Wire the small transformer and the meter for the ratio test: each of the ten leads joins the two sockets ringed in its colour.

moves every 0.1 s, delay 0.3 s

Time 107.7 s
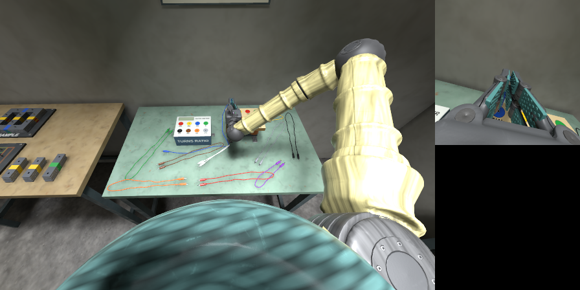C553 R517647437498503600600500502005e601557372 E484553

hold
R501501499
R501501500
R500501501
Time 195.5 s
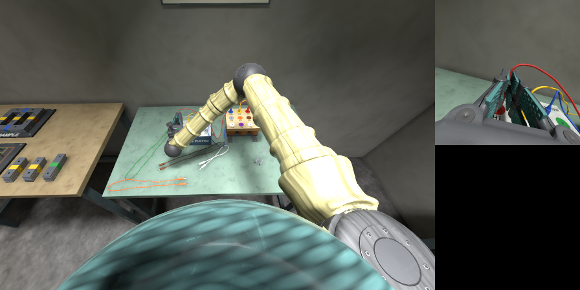C552 R441664427499500600600500501006e526579382 E484553

hold
R501511500497500499500
hold
hold
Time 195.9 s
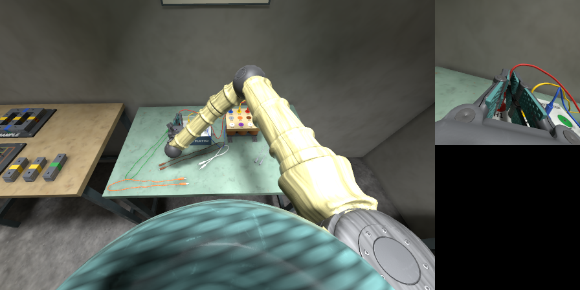C552 R441666428499500600600501501006e525580382 E484553

hold
R501505501498500499500
R501500500500500499500
R501499500
R501499500500500500500
hold
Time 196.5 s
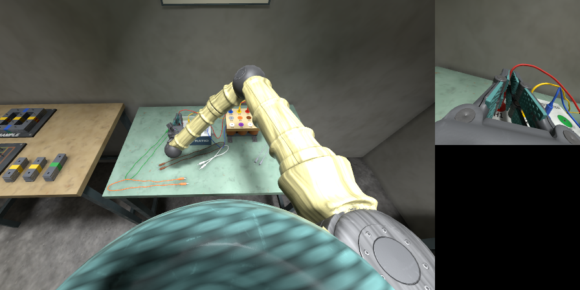C552 R441666427499501600600500501006e526580382 E484553

hold
R501499501500500500512
hold
hold
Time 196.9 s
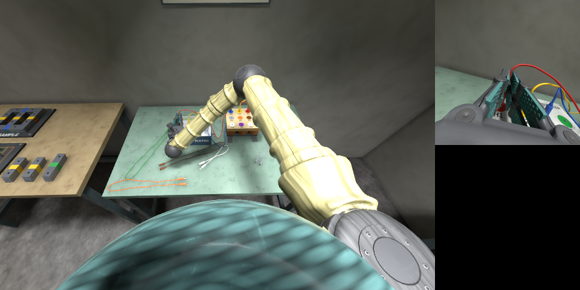C553 R441665427498500600600500502006e526580382 E484553

hold
R499500495
R500499488
R500497476
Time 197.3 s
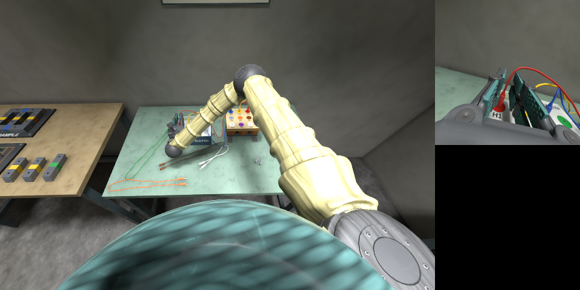C553 R441665427498501600600500502018e526579382 E484553

R501494463
R499490463
R496484475e493490499
R490480495496500492500
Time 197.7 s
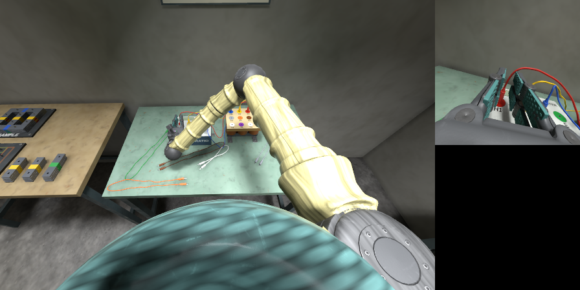C553 R441665422498501600600500502018e526579381 E484553

R481479514489499477500
R476483524483497467504
R475490525479494464500
R477498523478491464505
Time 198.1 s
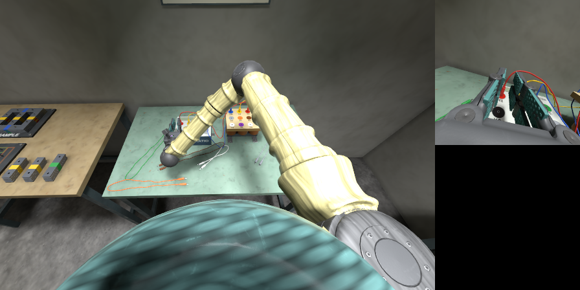C553 R439659411498503600600495502018e524574381 E484553

R479505519478488465500
R482512513478485467504
R484517508478482468500
R487522503479481471504
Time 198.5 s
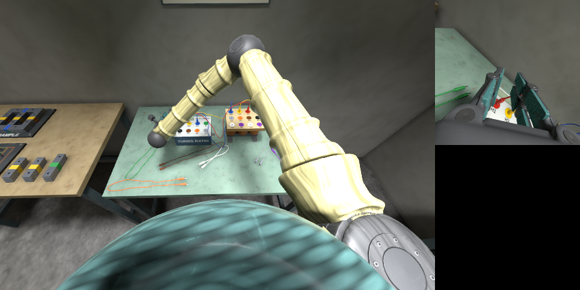C553 R428655423499536593580444522027e517552378 E484553

R489524500480479474500
R491525498481478476504
R493525496482478478500
R494523496482477481505
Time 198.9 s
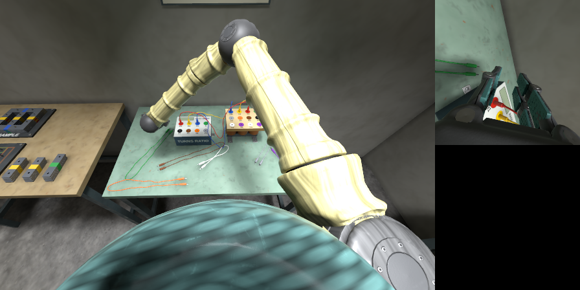C552 R422662427500561580544429554035e512547376 E484553

R494521495483476483500
R495518496484476485500
R496515496485477488500
R497513496485477489500
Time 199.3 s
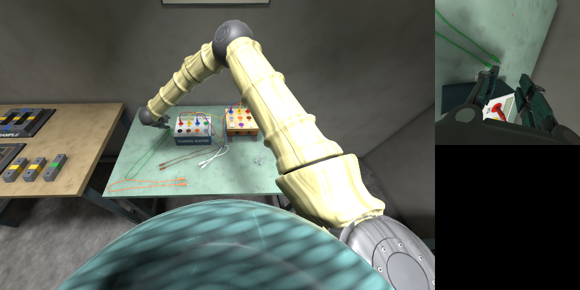C553 R419673425500580560498440580045e508548375 E484553

R499511497485476490500
R499507498485475491500
R499506498485475493500
R499504497485474494500
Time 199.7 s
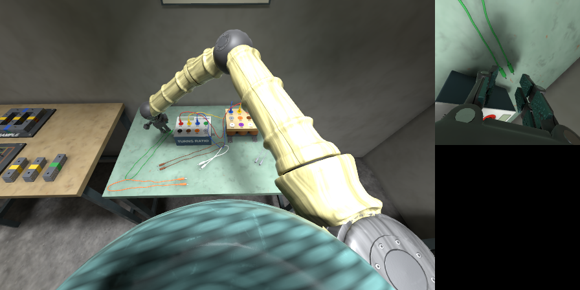C553 R417680423500592539459464584045e509554376 E484553

R500503498485474496500
R500504499486477497500
R500508499489482498500
R500511499494488500500
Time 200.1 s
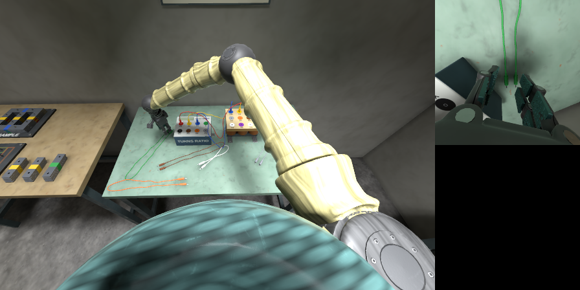C553 R416683422500599514424491564045e515567379 E484553

R500512499498495500500
R500510500
hold
hold
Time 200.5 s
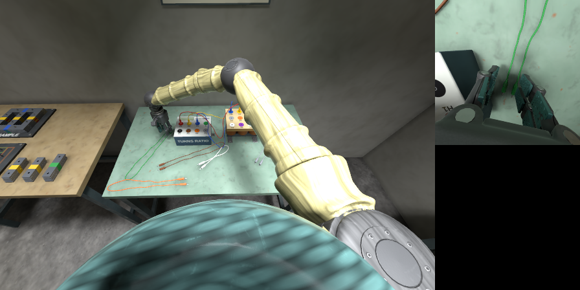C553 R416686422500600501411500546045e515574379 E484553

hold
hold
R499505499500500500471
R498511499500499501500
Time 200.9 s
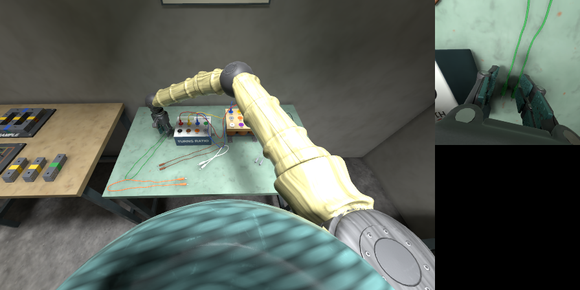C553 R416689422501600500411500546045e514576379 E484553

R498514499
R499514500
R499513500
R500511500
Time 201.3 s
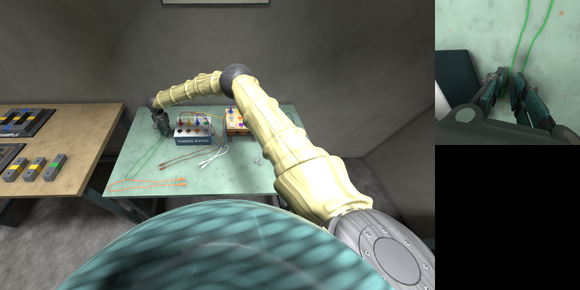C553 R416692422500600500411500545015e514578379 E484553

R500509499
R500507500
R500504500
hold
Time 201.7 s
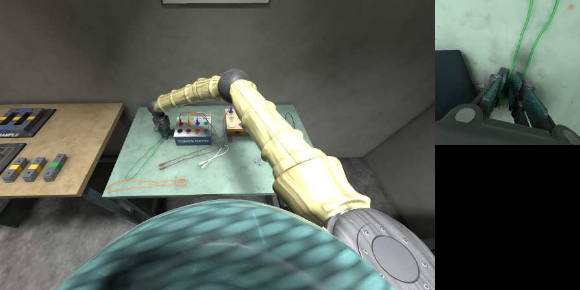C553 R415697422500600500411500545016e512582378 E484553

R500503500500500500484
hold
hold
R500502501
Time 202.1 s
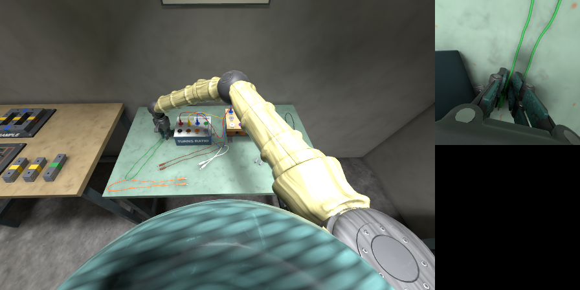C552 R415698422500600500411500545015e512583378 E484553

hold
hold
R500494501
R499484500
R498468499502503500500
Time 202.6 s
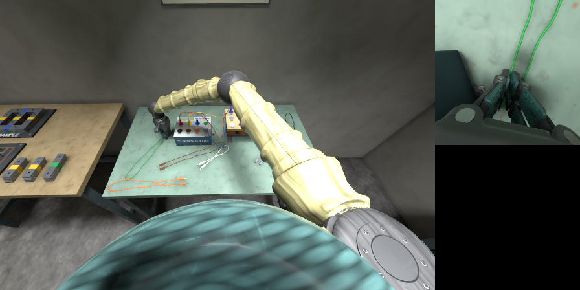C552 R415698422500600500411500545005e512583378 E484553

R498455498504507500500
R498447498510514502500
R499449498515520503500
R503454498516522505500
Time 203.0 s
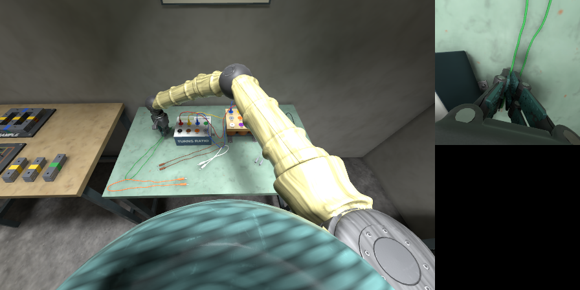C553 R415686422500600504413498549005e514573379 E484553

R507459499516522507500
R512464500516521509500
R516468500516520511500
R520473500515520513500
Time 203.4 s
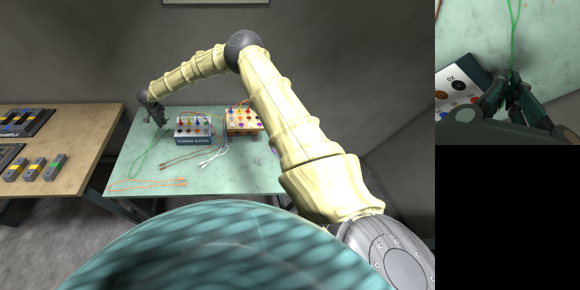C552 R416667421497597525430480569005e517554378 E484553

R523476500514520514500
R527481501513519514500
R531483502513518516500
R535485501514518518500
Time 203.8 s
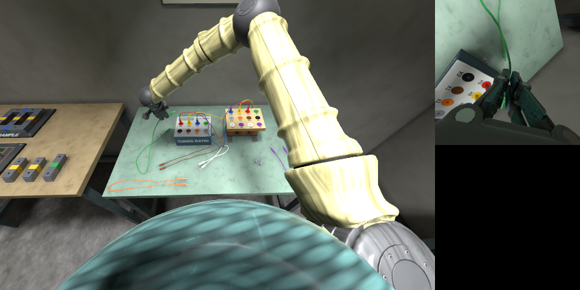C552 R423654421492587549459453578005e522534375 E484553

R540487502514520520500e542507508
R543489503514520523500e548518510
R546491503515520526500e550525510
R548493503517521529500e552534510
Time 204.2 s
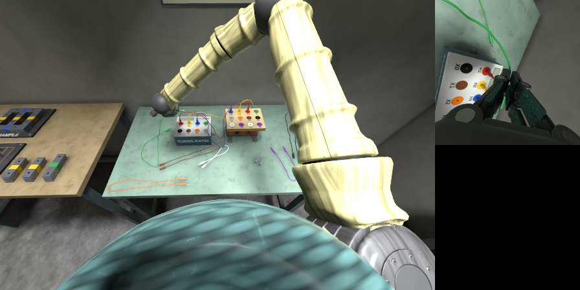C553 R438647421488572568495431572005e534526374 E484553

R548495504517521531500e550543509
R546498505518520534500
R542501506519519537500
R535505506520517540500
